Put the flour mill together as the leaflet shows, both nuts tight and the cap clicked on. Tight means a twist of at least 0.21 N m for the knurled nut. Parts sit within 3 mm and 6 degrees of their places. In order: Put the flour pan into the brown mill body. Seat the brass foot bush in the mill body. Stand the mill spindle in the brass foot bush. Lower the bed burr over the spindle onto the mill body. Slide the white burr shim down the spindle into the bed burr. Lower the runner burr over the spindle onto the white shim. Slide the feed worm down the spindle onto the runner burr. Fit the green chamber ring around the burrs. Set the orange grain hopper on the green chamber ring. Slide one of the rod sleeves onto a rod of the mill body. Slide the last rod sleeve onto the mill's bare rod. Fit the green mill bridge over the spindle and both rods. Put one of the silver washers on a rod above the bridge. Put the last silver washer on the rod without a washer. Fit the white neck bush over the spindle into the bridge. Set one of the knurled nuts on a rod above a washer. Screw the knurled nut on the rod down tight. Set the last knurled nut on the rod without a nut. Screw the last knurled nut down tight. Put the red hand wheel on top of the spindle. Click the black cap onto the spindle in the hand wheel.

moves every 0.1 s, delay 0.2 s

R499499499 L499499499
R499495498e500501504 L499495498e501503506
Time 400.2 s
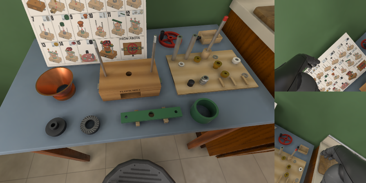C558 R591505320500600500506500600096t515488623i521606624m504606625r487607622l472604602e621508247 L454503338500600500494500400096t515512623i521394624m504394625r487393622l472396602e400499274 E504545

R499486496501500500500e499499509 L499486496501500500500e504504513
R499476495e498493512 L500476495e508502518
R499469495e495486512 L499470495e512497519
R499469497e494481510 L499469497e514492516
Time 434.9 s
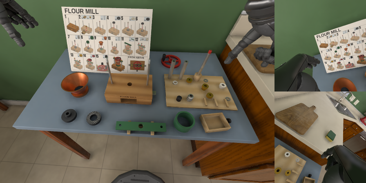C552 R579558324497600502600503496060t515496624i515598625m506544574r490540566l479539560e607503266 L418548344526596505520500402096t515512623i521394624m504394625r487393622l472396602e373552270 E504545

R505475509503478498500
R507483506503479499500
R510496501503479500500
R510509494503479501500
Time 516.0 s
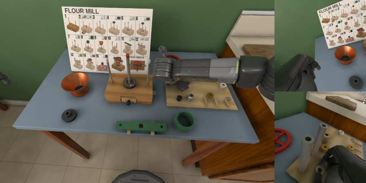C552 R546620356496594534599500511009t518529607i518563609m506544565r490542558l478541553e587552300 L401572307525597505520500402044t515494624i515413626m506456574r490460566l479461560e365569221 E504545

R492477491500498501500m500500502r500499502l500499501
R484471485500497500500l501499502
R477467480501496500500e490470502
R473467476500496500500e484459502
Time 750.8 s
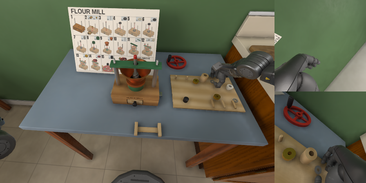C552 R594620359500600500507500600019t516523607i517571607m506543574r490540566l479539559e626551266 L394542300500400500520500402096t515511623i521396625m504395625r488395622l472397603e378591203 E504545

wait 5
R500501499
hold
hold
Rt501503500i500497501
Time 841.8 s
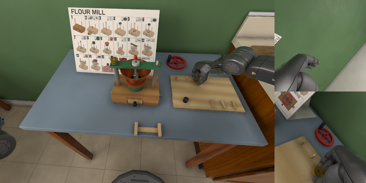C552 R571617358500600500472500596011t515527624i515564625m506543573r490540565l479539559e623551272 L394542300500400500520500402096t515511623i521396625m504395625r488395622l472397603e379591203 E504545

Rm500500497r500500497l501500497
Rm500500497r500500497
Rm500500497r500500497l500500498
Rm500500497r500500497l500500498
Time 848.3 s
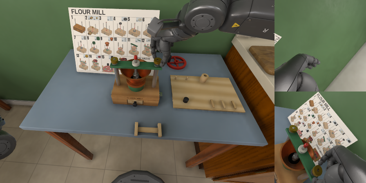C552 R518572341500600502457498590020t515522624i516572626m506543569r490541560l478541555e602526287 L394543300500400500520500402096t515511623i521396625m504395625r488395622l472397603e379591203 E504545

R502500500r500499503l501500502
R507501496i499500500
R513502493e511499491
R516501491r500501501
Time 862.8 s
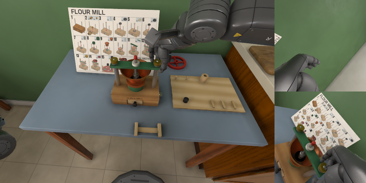C552 R516574336500600502456498590024t515522624i513578626m506544574r490540566l479540559e602525287 L394542300500400500520500402096t515511623i521396625m504395625r488395622l472397603e379591204 E504545

R508498513498492500500
R506498507499487500500i500499500
R503499503500483500500
R501500500500482500500
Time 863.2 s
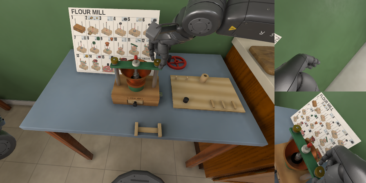C552 R517573341500600501453499588021t515522624i515572625m506544574r490540566l479540559e602527288 L394543300500400500520500402096t515511623i521396625m504395625r488395622l472397603e379591203 E504545

R501499500500485500500
R501499499500490500500
hold
hold
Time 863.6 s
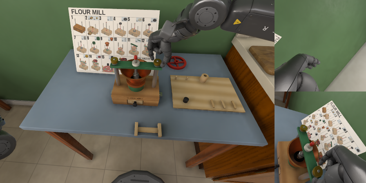C552 R518573342500600500434500575021t515522624i515572626m506544574r490540566l479540559e604530288 L394543300500400500520500402096t515511623i521396625m504395625r488395622l472397603e379591203 E504545

R501500500
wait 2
Ri500498500
Rt500504500i500494500
hold
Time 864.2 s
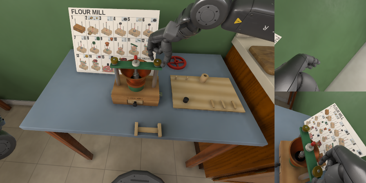C552 R518573342500600500432500573021t515522624i515572626m506544574r490540566l479540559e604531288 L394543300500400500520500402096t515511623i521396625m504395625r488395622l472397603e379591203 E504545

Rt500504500i500494499
Rt500501500i501494500
Rt500498500
Rt500507498i501494498m500500499
Rt502520495i503482493m500500497r500501498l500500498
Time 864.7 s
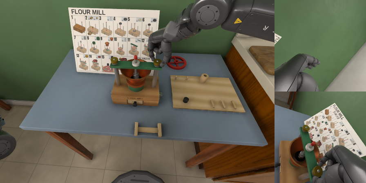C552 R518573342500600500432500573015t515525624i515565626m506544574r490540566l479540559e604531288 L394543300500400500520500402096t515511623i521396625m504395625r488395622l472397603e379591204 E504545

Rt503531489i505471487r500500497
Rt503532488i505470486m500500497r500500497l501500497
Rt503532488i506469486m500500497r500500497
Rt502531488m500500497r500500497l501501498
Rm500500497r500500497l500500498
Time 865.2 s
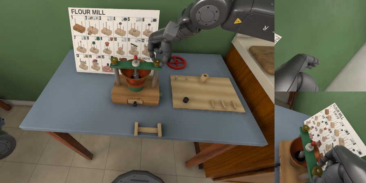C552 R518574342500600500432500574011t516528624i515563625m507544571r490540563l479540557e604531288 L394543300500400500520500402096t515511623i521396625m504395625r488395622l472397603e379591203 E504545

Rm500500497r500500497l500500498
hold
R501499499500502500500m500500497r500501497l500501498
R501499499500505500500
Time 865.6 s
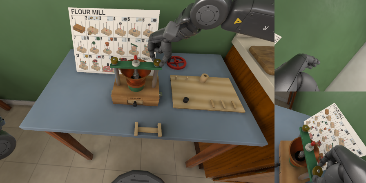C552 R518574342500600500432500574011t516528624i515563625m507544568r490540560l479540554e604531288 L394543300500400500520500402096t515511623i521396625m504395625r488395622l472397603e379591203 E504545

R501499499500510500500t501531488m500500497l500501498
R501499500500513501500
R501499500500516501500m500501498r499501499l500501499
R501499500500516500500e494488500
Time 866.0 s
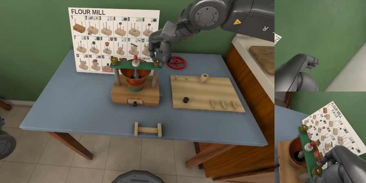C552 R518574342500600500437500578011t515528624i515563625m507544564r490541557l478541552e604530288 L394543300500400500520500402096t515511623i521396625m504395625r488395622l472397603e379591203 E504545

R501499500500516500500
R502499500500517500500t507531488i506470486r500502500
R502499500500517500500
R502499500500517500500
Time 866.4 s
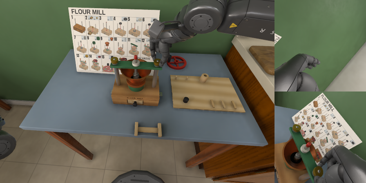C552 R517573342500600500454500589011t511528624i515562625m507545562r490542556l478542551e602526288 L394542300500400500520500402096t515511623i521396625m504395625r488395622l472397603e379591203 E504545

R502499500500517500500
R502499500500517500500t510531488
R502499500500517499500
R502499499500517499500t512531488i505472487
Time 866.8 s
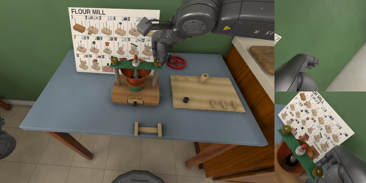C552 R518573342500600500474500597010t509528623i516562625m507545562r490543556l478542551e599523289 L394542300500400500520500402096t515511623i521396625m504395625r488395622l472397603e379591203 E504545

R502499499500517500500
R501499499500517500500
R501499499500517500500t513531488
R501499499500517500500
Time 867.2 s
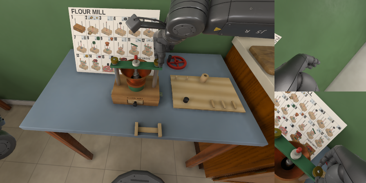C552 R518573342500600500498500600010t509528623i517562625m507545562r490543556l478542551e594520290 L394542300500400500520500402096t515511623i521396625m504395625r488395622l472397603e379591203 E504545

R501499499500517500500t514532487
R501499499500516500500
R501499499500513500500
R501499499500509500500t516532487
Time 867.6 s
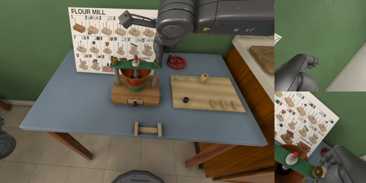C552 R518573342500600501517499599010t509529623i517562625m507545562r490543556l478542551e590519292 L394542300500400500520500402096t515511623i521396625m504395625r488395622l472397603e379591203 E504545

R501499499499507500500
R501499499499506500500
R501499499500506500500
R501499499500506500500t517532486e494495500
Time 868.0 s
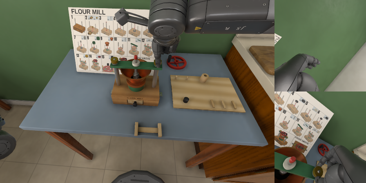C552 R518573342500600500531500595010t510529623i517562625m507545562r490543556l478542551e586518293 L394542300500400500520500402096t515511623i521396625m504395625r488395622l472397603e379591203 E504545

R501499499500506500500
R501499499500506500500
R501499499500507500500
R501499500500507500500t517532486i504473487
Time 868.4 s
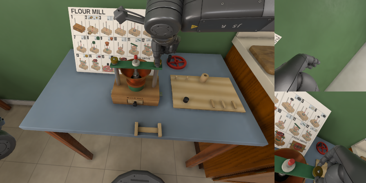C552 R518573342500600500537500593010t511529623i517562625m507545562r490543556l478542551e584516293 L394542300500400500520500402096t515511623i521396625m504395625r488395622l472397603e379591203 E504545

R501499500500507500500
R501499499500506500500
R501499499500500500500t517533486i505474489
hold
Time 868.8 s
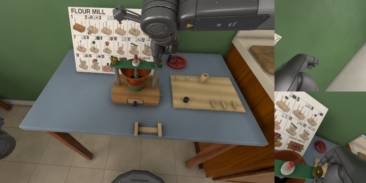C552 R518573342500600501544499590011t512528624i515562625m507545562r490543556l478542551e582516294 L394542300500400500520500402096t515511623i521396625m504395625r488395622l472397603e379591203 E504545

hold
hold
hold
Rt512530489i504476490
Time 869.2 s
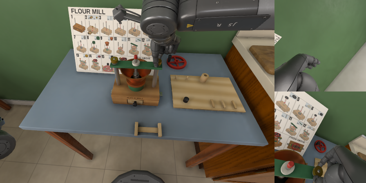C552 R518573342500600500542499591011t515528624i515563625m507545562r490543556l478542551e583516293 L394542300500400500520500402096t515511623i521396625m504395625r488395622l472397603e379591203 E504545

Rt506514496i501488496
Rt500499500i501500500
Ri500501500
Rt501499500i500501500
Rt501498500i499502500
Rt501497500i500503500
Rt501495500i500507500m500499505r500498503l501498502
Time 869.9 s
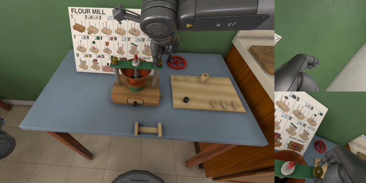C552 R518573342500600500543500590015t514525624i515566625m507545562r490543556l478542551e582516294 L394542300500400500520500402096t515511623i521396625m504395625r488395622l472397603e379591203 E504545

Ri500505500m500499506r500499503l500499503
Rt500499500m499500507r500498506l501498505
Rm499500506r500499503l500499503
Rm500500505r500500502
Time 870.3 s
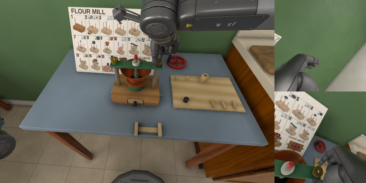C552 R518573342500600500543500590022t515521624i515572625m507544568r490542560l478540554e582516294 L394542300500400500520500402096t515511623i521396625m504395625r488395622l472397603e379591203 E504545

R501499500m500500502r500500502l500500502
R501494500m500500502
R501487500t500498500i500502500r500500502
R505482505r500500502l500500502
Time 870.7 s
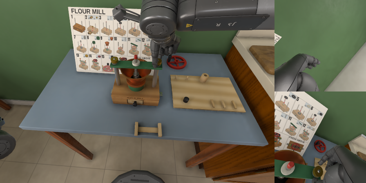C552 R518573342500600500543500590021t515522624i515572625m506544573r490541563l478539557e582516293 L394542300500400500520500402096t515511623i521396625m504395625r488395622l472397603e379591203 E504545

R510482512501501501500m500500501
R519488525501503502500l501500501
R527495537501505503500r500499501
R533506545501506504500
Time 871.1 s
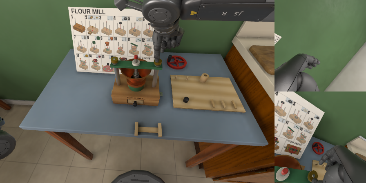C552 R520567345500600501543499590024t515520624i515574625m506543574r490541565l478539559e583514293 L394542300500400500520500402096t515511623i521396625m504395625r488395622l472397603e379591203 E504545

R534515547502507504500
R533524546503507503500
R531528544503507503500
R531530543503506503500
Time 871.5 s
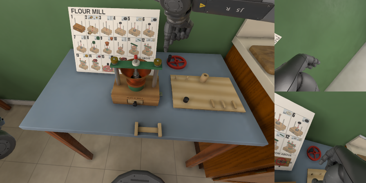C552 R531570361495600502551500586024t515520624i515574625m506543574r490540566l479540559e587519293 L394542300500400500520500402096t515511623i521396625m504395625r488395622l472397603e379591203 E504545

R531530543503506504500
R531531543503507503500
R531531543503507503500
R530531542503506503500
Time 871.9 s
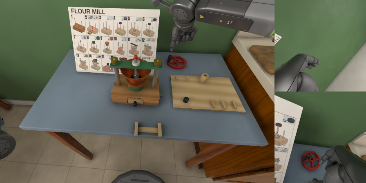C552 R544583380491599506558500581024t515520624i515574625m506543574r490540566l479540559e587530297 L394542300500400500520500402096t515511623i521396625m504395625r488395622l472397603e379591203 E504545

R529530541503506504500
R524529533503505503500
R516527522503504502500
R508524511
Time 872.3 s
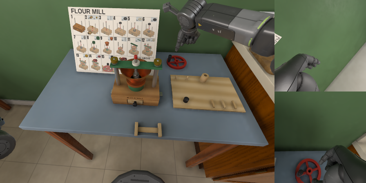C552 R553593394488599509564501577024t515520624i515574625m506543574r490540566l479540559e584538300 L394542300500400500520500402096t515511623i521396625m504395625r488395622l472397603e379591203 E504545

R503518504
R501511501
hold
hold
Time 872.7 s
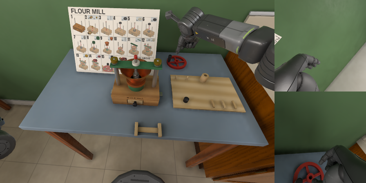C552 R556601398487599511566500575024t515520624i515574625m506543574r490540566l479540559e580544302 L394542300500400500520500402096t515511623i521396625m504395625r488395622l472397603e379591203 E504545

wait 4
R501498498
hold
hold
hold
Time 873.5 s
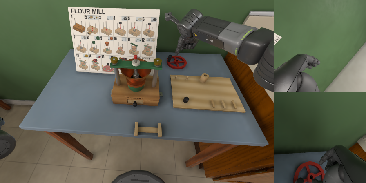C552 R556602398487598511566500575024t515520624i515574625m506543574r490540566l479540559e580545302 L394542300500400500520500402096t515511623i521396625m504395625r488395622l472397603e379591203 E504545

R501506499
R501514499
R501522499
R501524500
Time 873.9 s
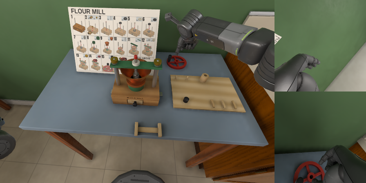C552 R556604398487598511566500575024t515520624i515574625m506543574r490540566l479540559e580546302 L394542300500400500520500402096t515511623i521396625m504395625r488395622l472397603e379591203 E504545

R500525500
R500525500
R500522499
R501517499
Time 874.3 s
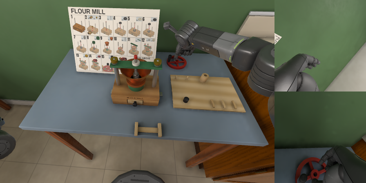C552 R556614398487598511566500575024t515520624i515574625m506543574r490540566l479540559e579551303 L394542300500400500520500402096t515511623i521396625m504395625r488395622l472397603e379591203 E504545

R501510499
hold
hold
Rt500502500i500498500
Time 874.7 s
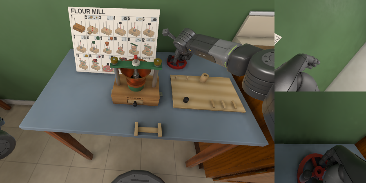C552 R556619398487598511566500575024t515520624i515574625m506543574r490540566l479540559e578554303 L394542300500400500520500402096t515511623i521396625m504395625r488395622l472397603e379591203 E504545

Rt500504500i500495500
hold
Rt500504500i500495500
Rt500503500i500495500
Rt500503500i500495500
Rt500499500i500495500
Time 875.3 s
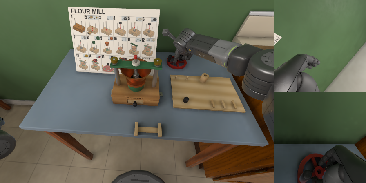C552 R556619398487598511566500575018t515524624i515569625m506543574r490540566l479540559e578554303 L394542300500400500520500402096t515511623i521396625m504395625r488395622l472397603e379591203 E504545

Rt500498500i500495500
Rt500501500i500499500
Rt501511498i501490497m500500498r500500499l500500499
Rt501517496i502486495m500500497r500500497l500500497
Ri502486495m500500497
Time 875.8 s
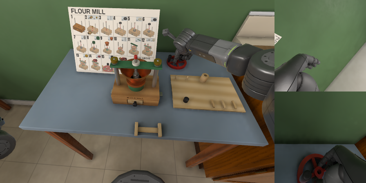C552 R556619398487598512566500575015t515524624i515564626m506543574r490540566l479540559e578554303 L394542300500400500520500402096t515511623i521396625m504395625r488395622l472397603e379591203 E504545

Rt501515496i502485495m500500497r500500497l501500497
Rm500500497r500500497
Rm500500497l501501498
Rm500500497r500500497l500500498
hold
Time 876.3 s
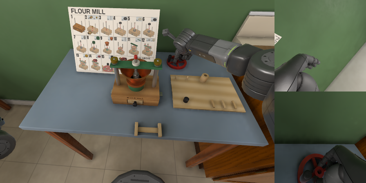C552 R556619398487598511566500575012t515526624i515562625m506544569r490540561l479540555e578554303 L394542300500400500520500402096t515511623i521396625m504395625r488395622l472397603e379591203 E504545

Rm500500497r500501497l500500498
R501495499
R500488499m500500497l500501498
R499478496500497500500r499501499
R496471490500493500500
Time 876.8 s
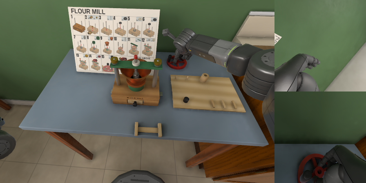C552 R556619398487598511566500575012t515526624i515562625m507544565r490541558l479540552e578553303 L394542300500400500520500402096t515511623i521396625m504395625r488395622l472397603e379591203 E504545

R493468482500487500500t502519495i503483494m500501499r500501499l500501499
R489467476500483500500t502522493i504480492r500501499
R487468472500480501500t502525492i504477491e532476485
R486469471500479501500t503528490i504474488r500501499
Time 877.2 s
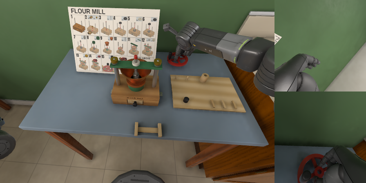C552 R554610395486599510560500580012t515526624i515562625m507544563r490542557l478541551e584548301 L394542300500400500520500402096t515511623i521396625m504395625r488395622l472397603e379591203 E504545

R486469472500478500500t504531488i505471486
R484468473500478500500t504532487i505470485
R483469474499478500500i504470486
R482470475499478501500
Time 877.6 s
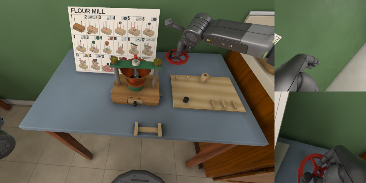C552 R548597384484599506533499594011t514527624i517562625m507545563r490543556l478542551e597538294 L394542300500400500520500402096t515511623i521396625m504395625r488395622l472397603e379591203 E504545

R480469476500478501500
R478469477500478500500
R476470479500478500500
R475470480499478500500
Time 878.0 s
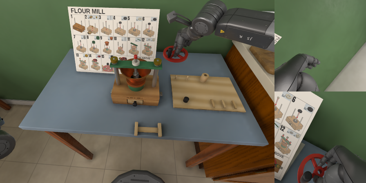C552 R541586374483598501506500600011t514528624i516562625m507545563r490543556l478542551e602534290 L394542300500400500520500402096t515511623i521396625m504395625r488395622l472397603e379591203 E504545

R474471482500479501500
R473470482500479501500
R472471482500479500500t506531488
R472470482500478500500
